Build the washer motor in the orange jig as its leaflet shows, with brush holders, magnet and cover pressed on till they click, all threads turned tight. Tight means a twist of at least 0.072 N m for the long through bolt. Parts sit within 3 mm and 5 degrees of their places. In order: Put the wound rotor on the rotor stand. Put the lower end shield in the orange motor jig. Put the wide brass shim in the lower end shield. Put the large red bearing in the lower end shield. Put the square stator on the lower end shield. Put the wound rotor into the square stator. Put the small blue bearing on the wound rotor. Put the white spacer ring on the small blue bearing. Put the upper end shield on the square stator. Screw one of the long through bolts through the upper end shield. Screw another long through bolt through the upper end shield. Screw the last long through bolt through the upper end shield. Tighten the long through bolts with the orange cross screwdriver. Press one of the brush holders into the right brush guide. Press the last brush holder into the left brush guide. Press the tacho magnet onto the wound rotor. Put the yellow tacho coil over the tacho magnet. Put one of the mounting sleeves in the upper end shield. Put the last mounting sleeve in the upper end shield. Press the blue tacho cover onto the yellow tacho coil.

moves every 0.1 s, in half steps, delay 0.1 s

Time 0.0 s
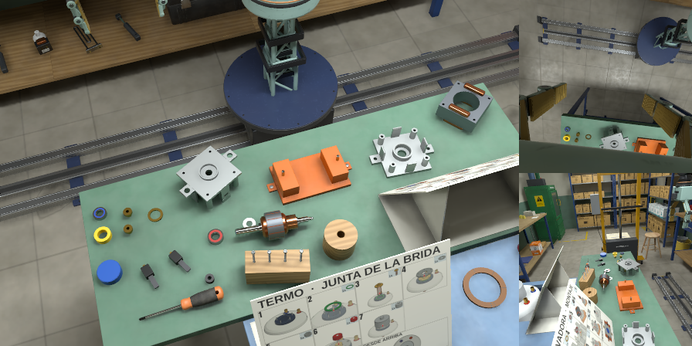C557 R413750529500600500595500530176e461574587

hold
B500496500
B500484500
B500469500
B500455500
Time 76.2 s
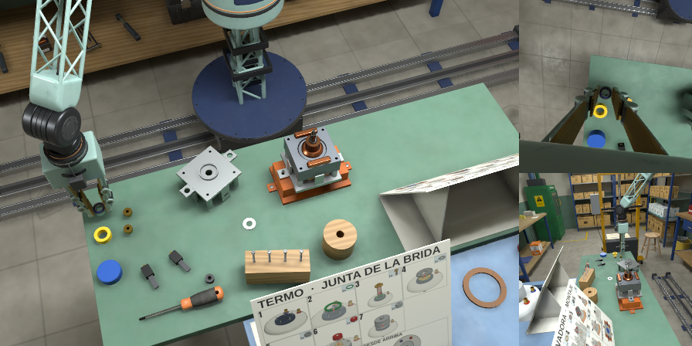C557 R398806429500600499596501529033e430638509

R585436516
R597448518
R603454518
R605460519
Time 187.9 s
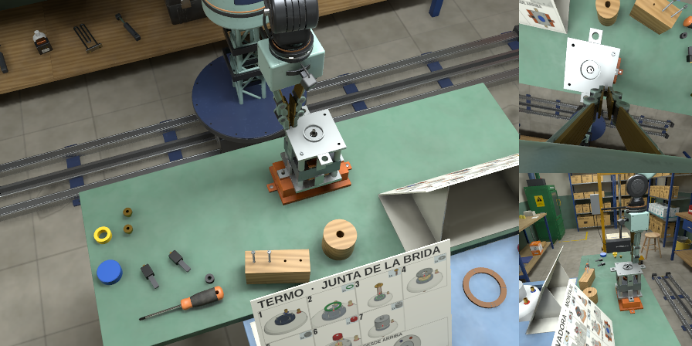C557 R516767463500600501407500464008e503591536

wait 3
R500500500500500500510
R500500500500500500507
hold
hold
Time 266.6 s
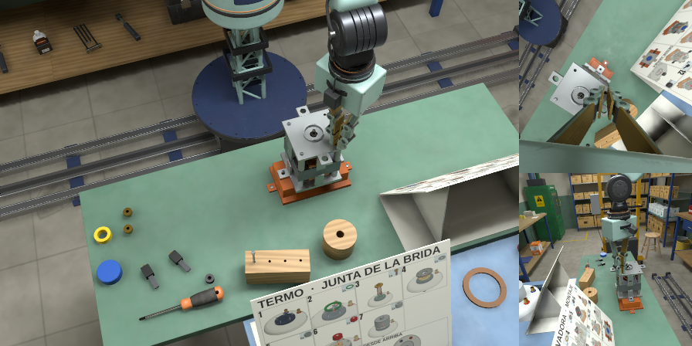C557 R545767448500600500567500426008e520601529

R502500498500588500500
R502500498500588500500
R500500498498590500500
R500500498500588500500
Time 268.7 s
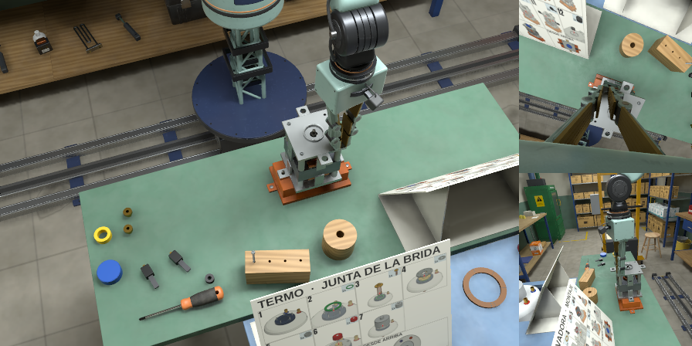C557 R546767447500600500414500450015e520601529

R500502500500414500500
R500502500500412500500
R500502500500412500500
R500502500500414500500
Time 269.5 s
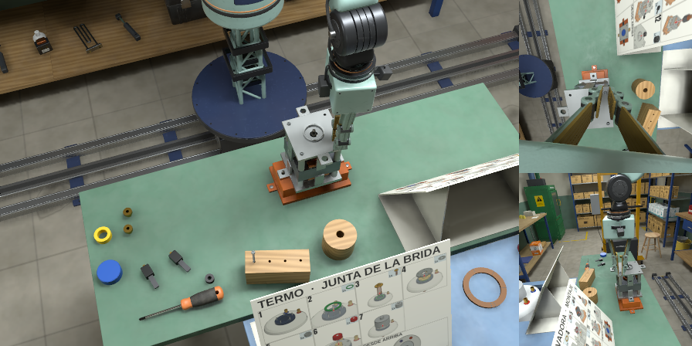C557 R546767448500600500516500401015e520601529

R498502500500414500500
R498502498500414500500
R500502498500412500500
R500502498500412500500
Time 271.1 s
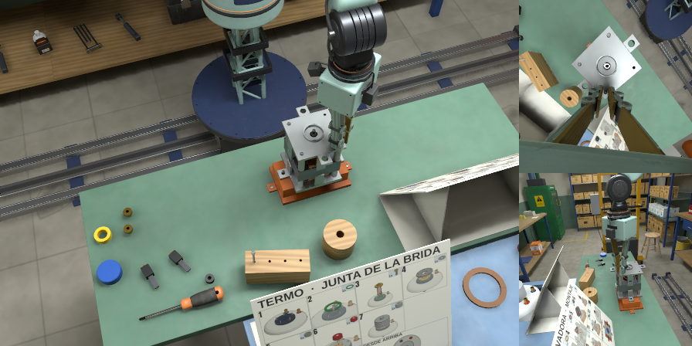C557 R545767447500600500546500589015e520601529

R500502500500414500500
R500502500500414500500
R500502500500414500500
R500502500500414500500
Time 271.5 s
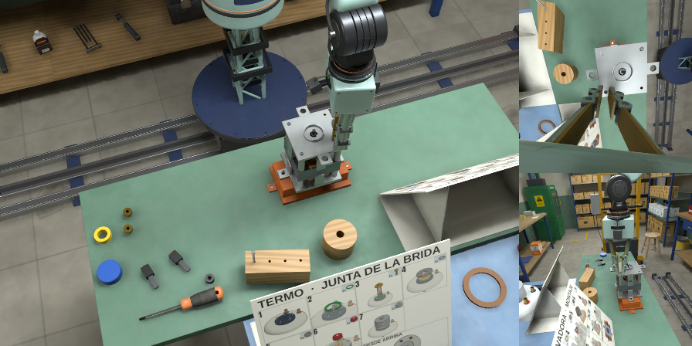C557 R545767447500600500486500599015e520601529

R500502500500414500500
R500502500500412500500
R500502500500414500500
R500502500500414500500
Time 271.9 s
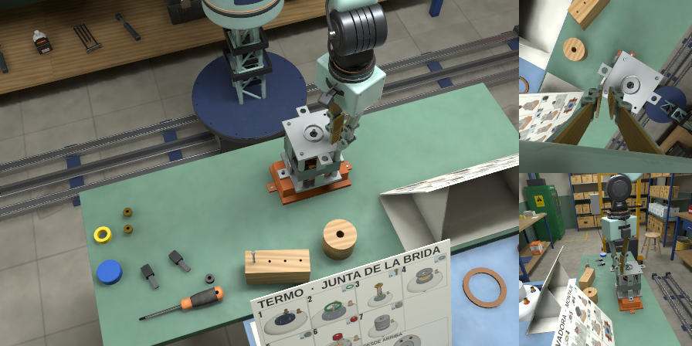C557 R546767447500600500431500572015e520601529

R500502500500414500500
R500502500500414500500
R500502500500416500500
R500502500500444500500
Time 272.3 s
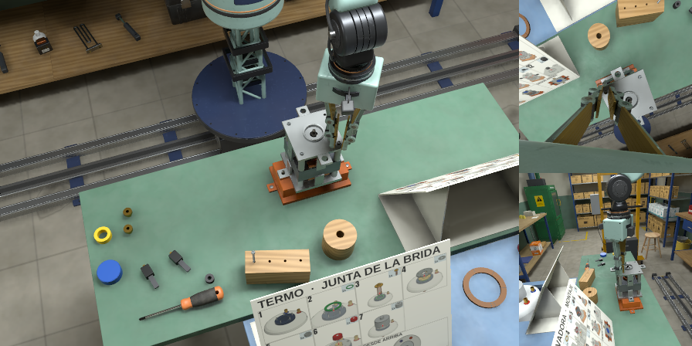C557 R545767447500600500402500519015e520601529

hold
hold
hold
R500502500500502500493
R500502500500500500493
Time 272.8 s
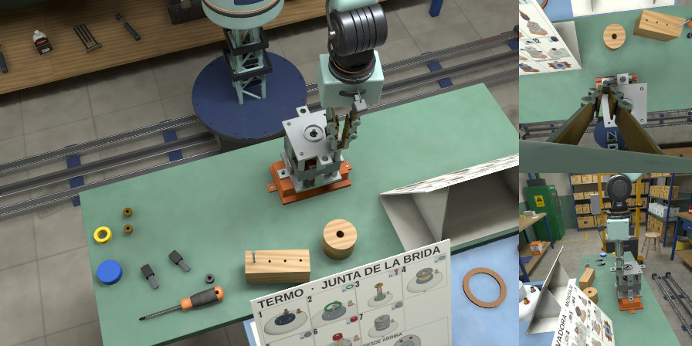C557 R546767447500600500400500494015e520601529

R500502500500500500493
R500502500500502500487
hold
hold
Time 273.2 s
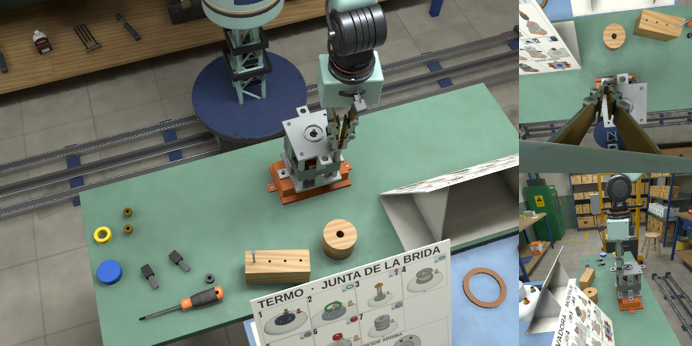C557 R545767447500600500400500494008e520601529

hold
hold
R502500500500516500500
R502500500500548500500
R502500500500574500500
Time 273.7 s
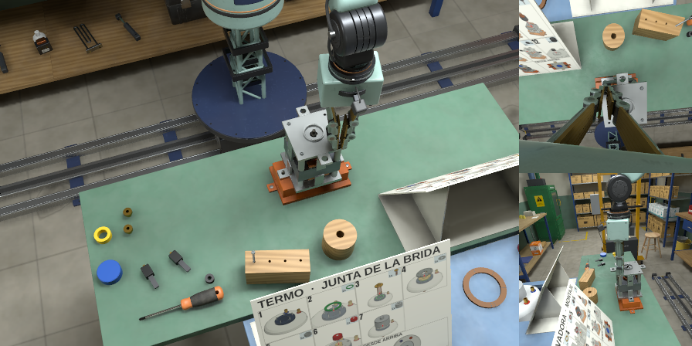C557 R545767447500600500400500498008e520601529

R502500500500586500500
R502500500500588500500
R502500500500588500500
R502500500500588500500
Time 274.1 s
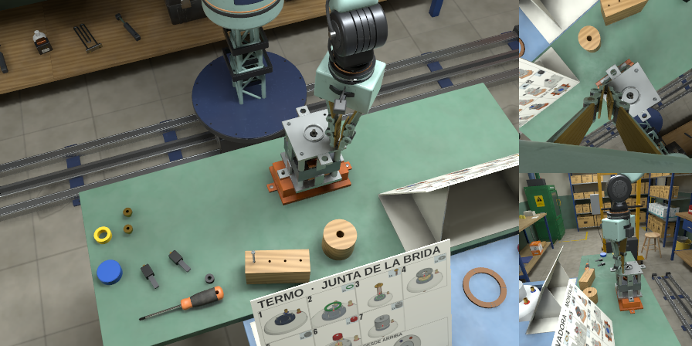C557 R545767447500600500414500552008e520601529

R502500500500588500500
R502500500500588500500
R502500500500588500500
R502500500500588500500
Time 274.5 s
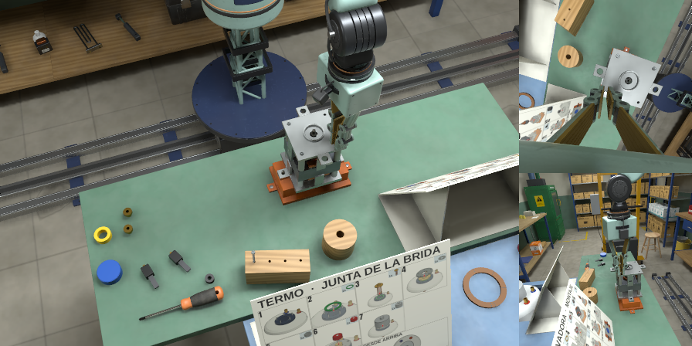C557 R545767448500600500461500592008e520601529

R502500500500588500500
R502500500500588500500
R504500498500588500500
R502500498500588500500
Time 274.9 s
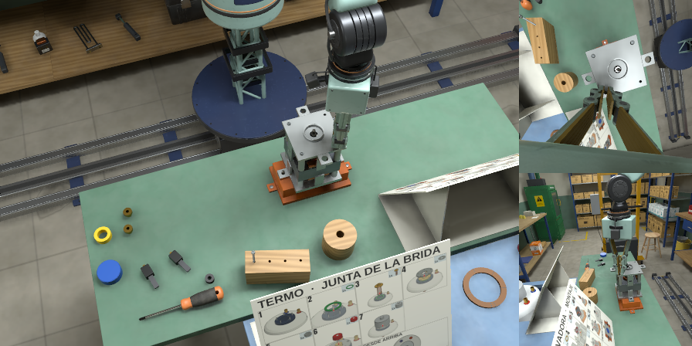C557 R545767448500600500522500598008e520601529

R502500498500588500500
R502500498500590498500
R502500498500590498500
R502500498500588500500
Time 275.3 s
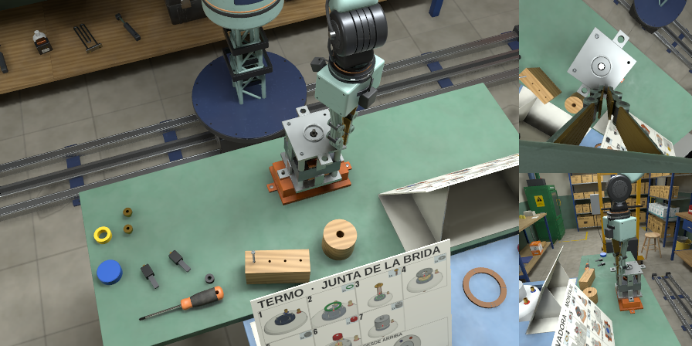C557 R545767448500600500574500567008e520601529

R502500498500588500500
R502500498498588500500
R502500498500588500500
R502500498500588500500
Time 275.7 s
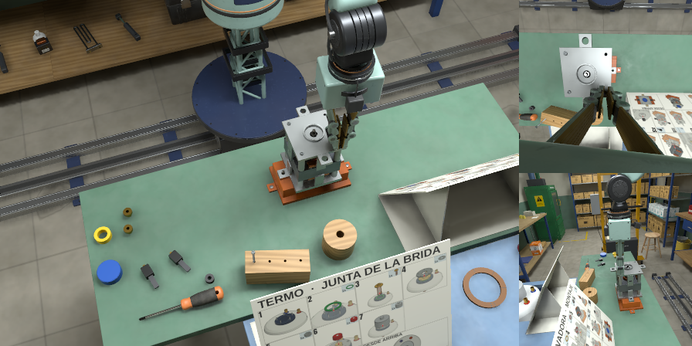C557 R545767448500600500600500502008e520601529

R502500498500588500500
R502500498500588500500
R502500498500588500500
R502500498498588500500
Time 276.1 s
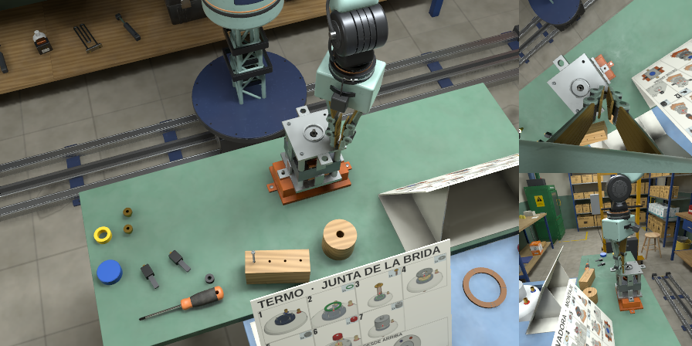C557 R545767448500600500587500451008e520601529

R502500498498588500500
R500500498500588498500
R500500498500588498500
R500500498500588500500
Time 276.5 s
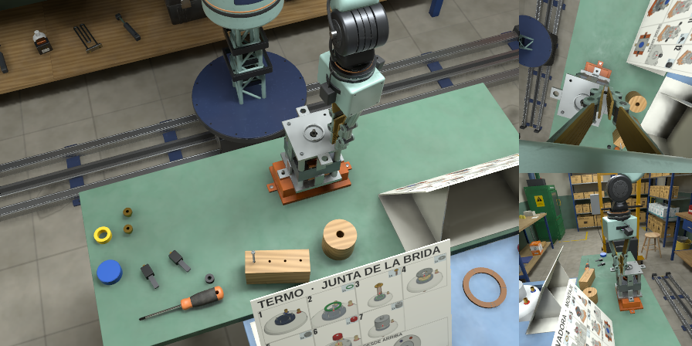C557 R545767448500600500541500409008e520601529

R502500498498588502500
R502500498500586500500
R500500500500586498500
R500500498500586498500
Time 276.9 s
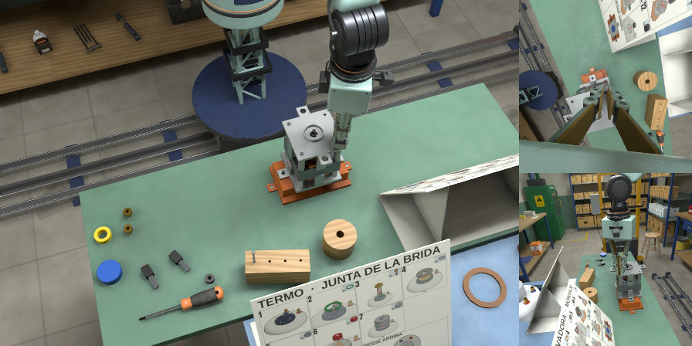C557 R545767448499600500480500402008e520602529

R500500500498588500500
R500500500500586500500
R502500500500582500500
R500500500500556500500
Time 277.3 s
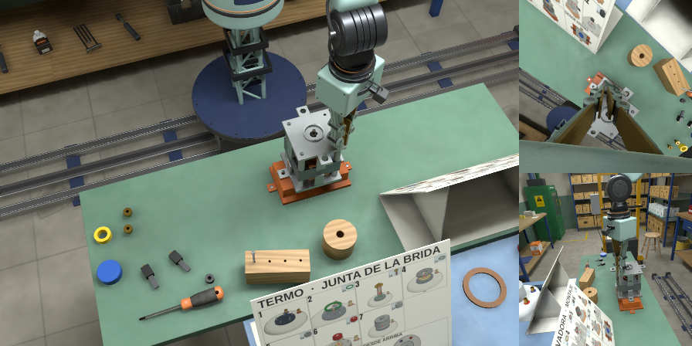C557 R545767448500600500426500432008e520601529

hold
hold
hold
R502500500500500500510
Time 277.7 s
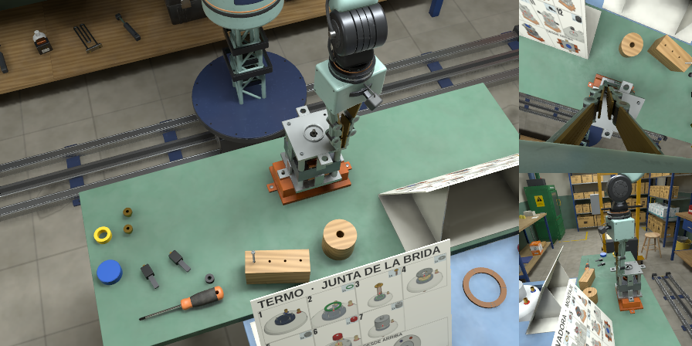C557 R545767447500600500412500452008e520601529

R502500500500500500507
hold
hold
hold
hold
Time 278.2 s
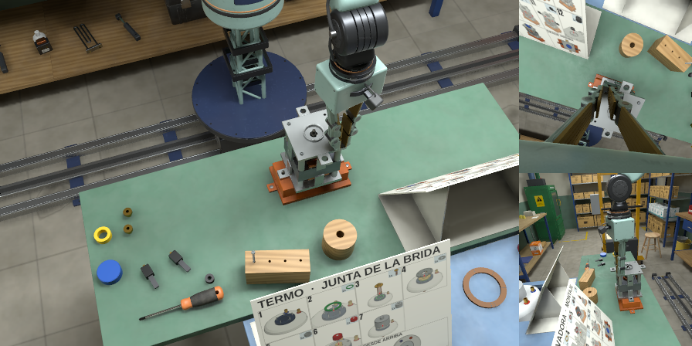C557 R546767447500600500412500452015e520601529

R498502500500484500500
R500502500500452500500
R500502500500426500500
R500502500500414500500
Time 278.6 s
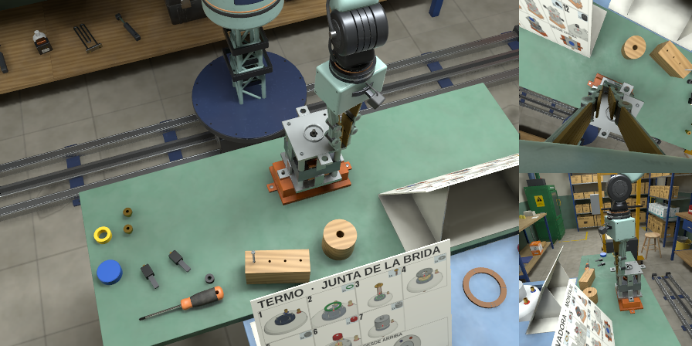C557 R546767447500600500424500435015e520601529

R498502500500412500500
R498502500500412500500
R500502500500414500500
R500502500500414500500
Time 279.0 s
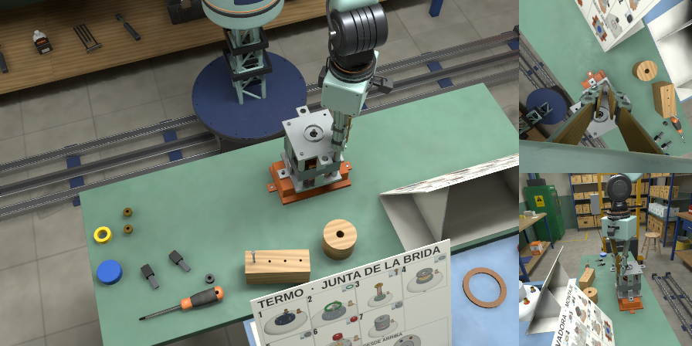C557 R546767447500600500477500403015e520601529

R500502500500414500500
R498502500500414500500
R498502500500414500500
R500502500500414500500
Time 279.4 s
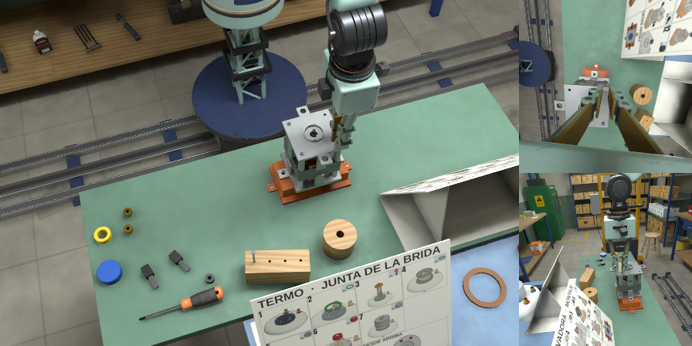C557 R546767448500600500531500405015e520601529

R500502498500414500500
R500502498500414500500
R500502500500414500500
R500502502500412500500
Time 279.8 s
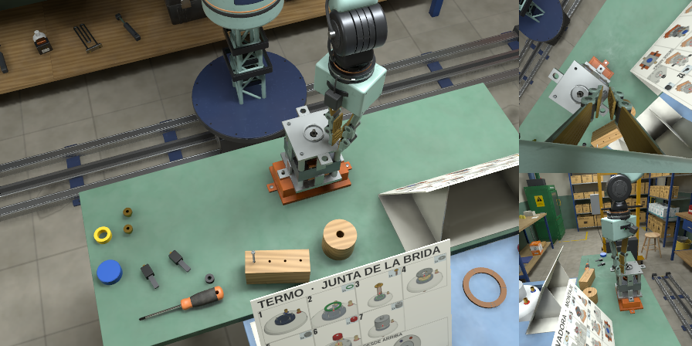C557 R545767447500600500585500447015e520601529

R502502500500414500500
R500502498500414500500
R500502500500414500500
R500502500500414500500
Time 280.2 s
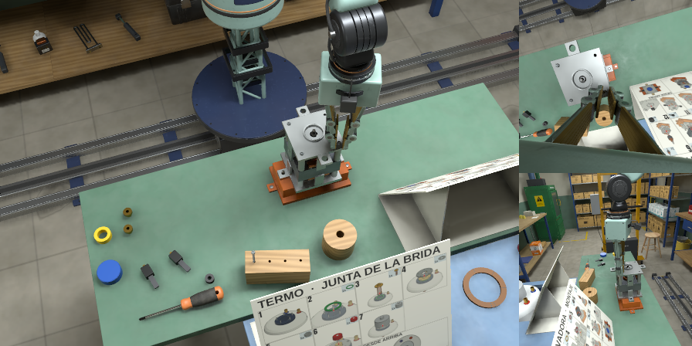C557 R546767447500600500600500499015e520601529

R500502500500414500500
R500502500500414500500
R500502500500412500500
R500502500500414500500
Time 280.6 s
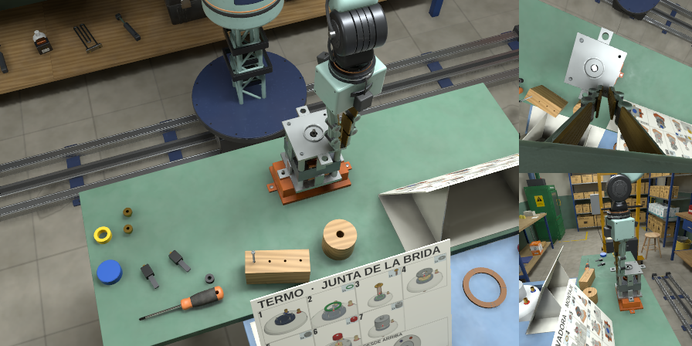C557 R545767447500600500582500558015e520601529

R502502500500414500500
R500502500500414500500
R500502500500414500500
R500502500500412500500
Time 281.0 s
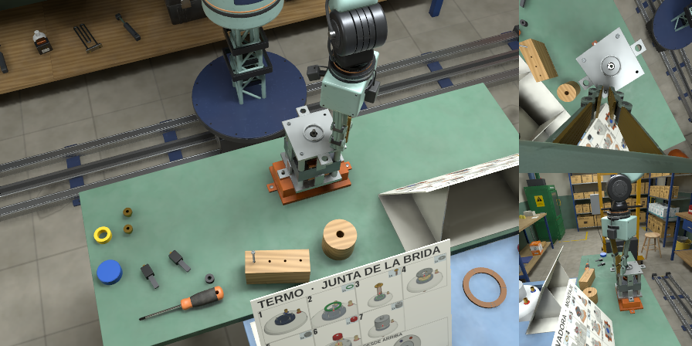C557 R546767448500600500533500594015e520601529

R500502500500414500500
R502502500500414500500
R500502500500414500500
R500502500500414500500
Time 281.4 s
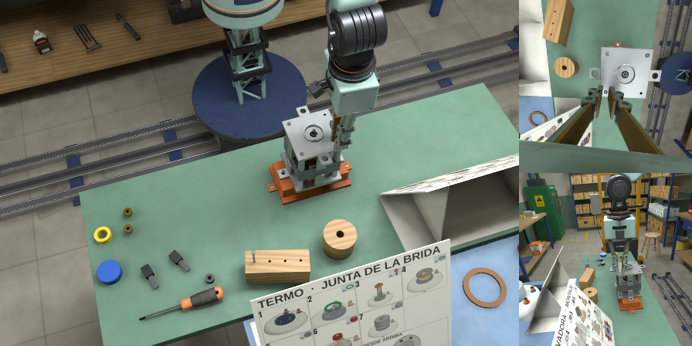C557 R545767447500600500464500593015e520601529

R500502500500414500500
R500502500500414500500
R500502500500412500500
R500502500500412500500
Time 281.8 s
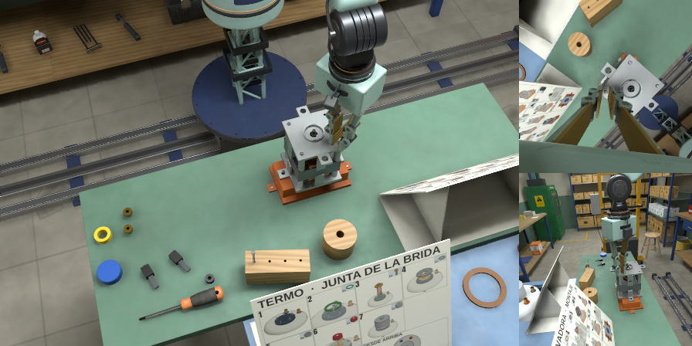C557 R546767447500600500421500561015e520601529

R500502500500414500500
R500502500500418500500
R500502500500444500500
hold
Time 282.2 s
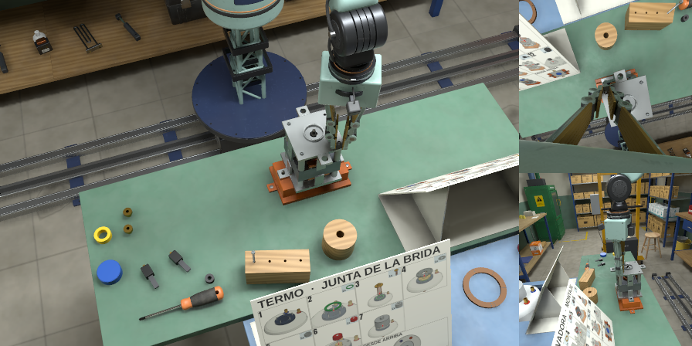C557 R545767447500600500400500504015e520601529

hold
hold
R500502500500502500493
R500502500500502500493
R500502500500500500493
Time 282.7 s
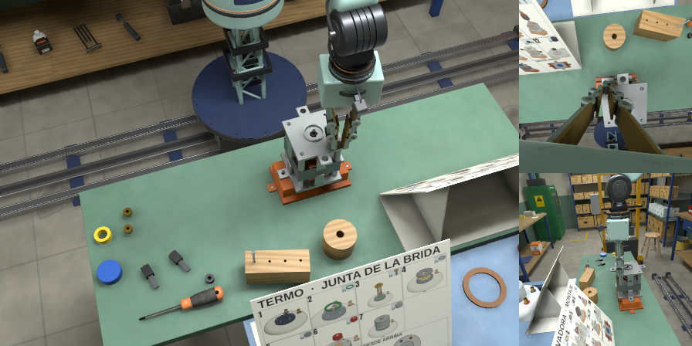C557 R546767447500600500400500494015e520601529

R500500500500500500489
hold
hold
R502500500500516500500
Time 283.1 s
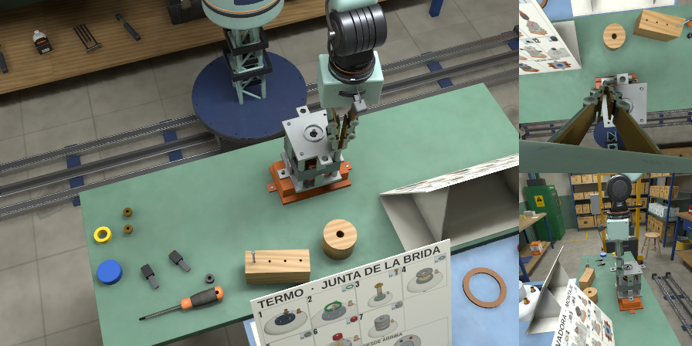C557 R545767447500600500400500493008e520601529

R502500500500550500500
R502500500500576500500
R502500500500586500500
R502500500500588500500
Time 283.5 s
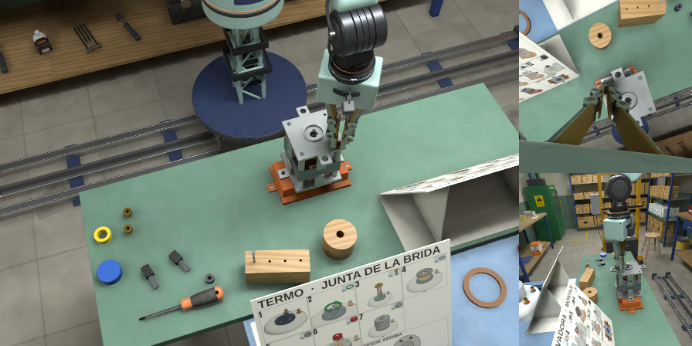C557 R545767447500600500405500531008e520601529

R502500500500588500500
R502500500500588500500
R502500500500588500500
R502500500500588498500
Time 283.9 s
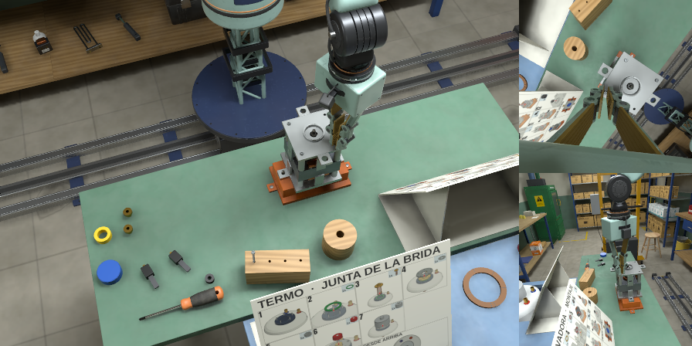C557 R545767447500600500441500581008e520601529

R502500500500586498500
R502500500500588500500
R502500500500588500500
R502500500500588500500
